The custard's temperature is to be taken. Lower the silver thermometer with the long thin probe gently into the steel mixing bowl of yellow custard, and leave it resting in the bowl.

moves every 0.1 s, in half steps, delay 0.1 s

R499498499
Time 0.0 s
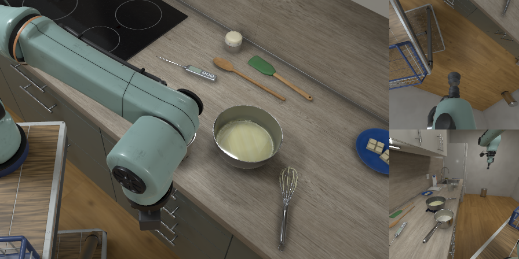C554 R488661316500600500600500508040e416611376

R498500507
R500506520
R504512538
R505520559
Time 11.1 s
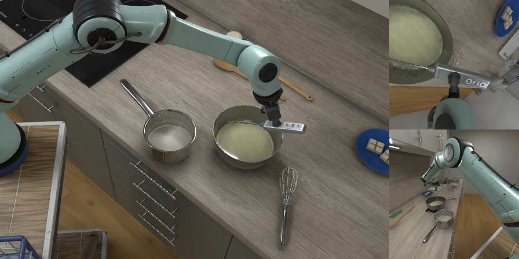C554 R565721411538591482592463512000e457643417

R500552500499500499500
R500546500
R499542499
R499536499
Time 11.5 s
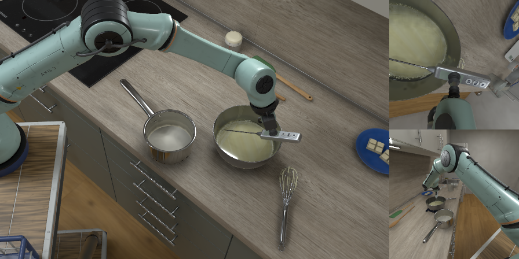C554 R565732411539590481592463512000e460647419

R499528499
R499522499
R500516500
R500510500
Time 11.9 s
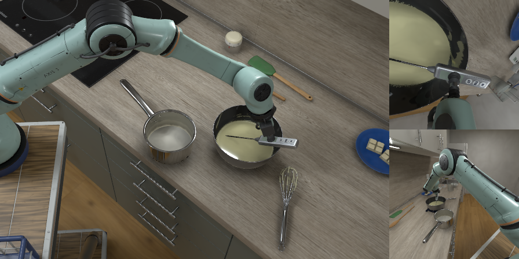C554 R565738411539590481592463512000e461650420

R500504497
hold
hold
hold
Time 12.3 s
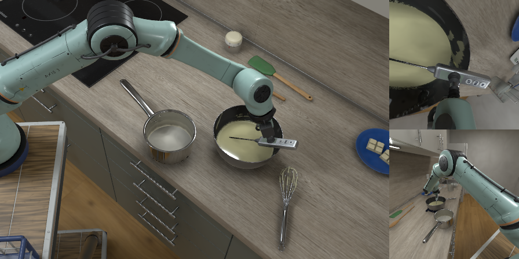C554 R565738411539590481592463512000e461651420

R499498499500500500530
hold
hold
hold
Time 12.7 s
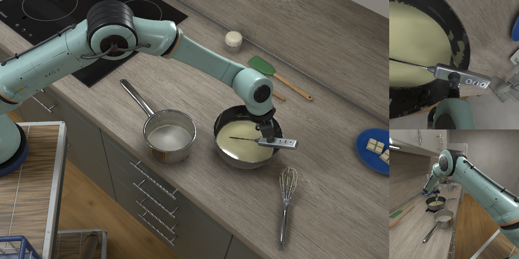C554 R565738411539590481592463512040e461650420

hold
hold
R496494499
R494486500
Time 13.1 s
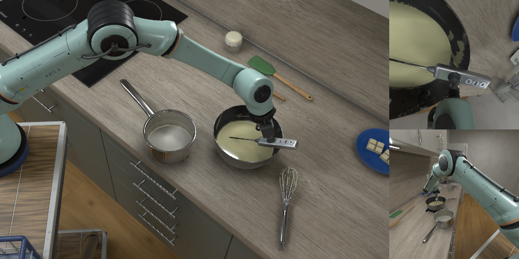C554 R565738411539590481592463512040e461650420

R490474501
R484458504
R483440505
R484424507
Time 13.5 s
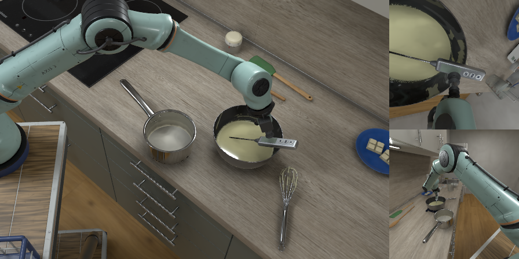C554 R562729412539590481592463512040e457644420

R486418505
R489420503
R492432500
R496452499
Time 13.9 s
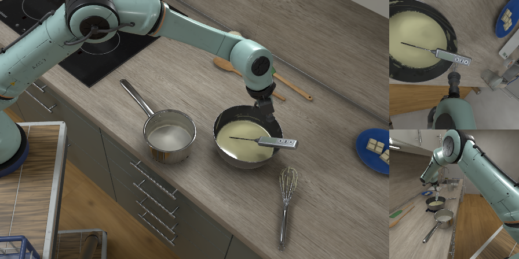C554 R560713413539590481592463512040e451636418

R499472499
R499486499
hold
hold
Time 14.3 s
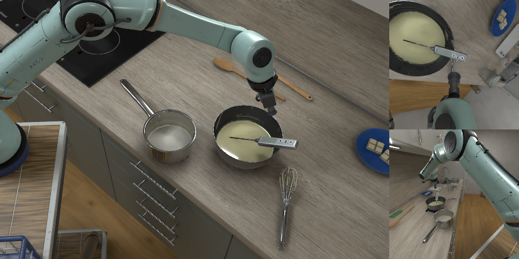C554 R560709413539590481592463512040e451635418

hold
hold
hold
hold
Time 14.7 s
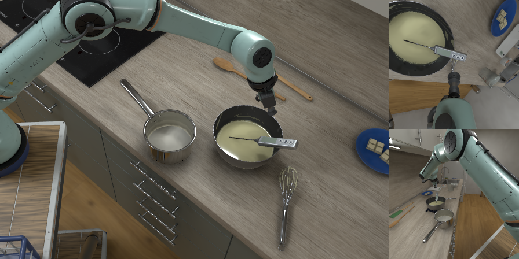C554 R560709413539590481592463512040e451635418

hold
hold
hold
hold
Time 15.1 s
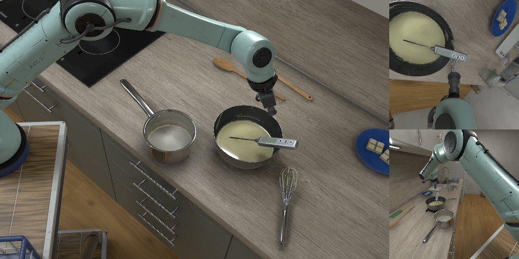C554 R560709413539590481592463512040e451635418

hold
hold
hold
hold
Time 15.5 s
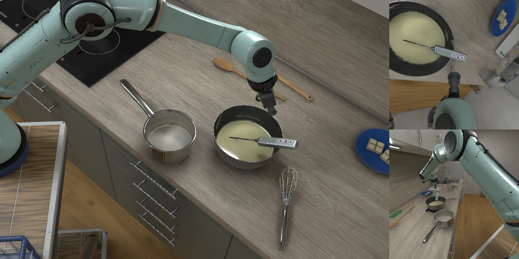C554 R560709413539590481592463512040e451635418

done
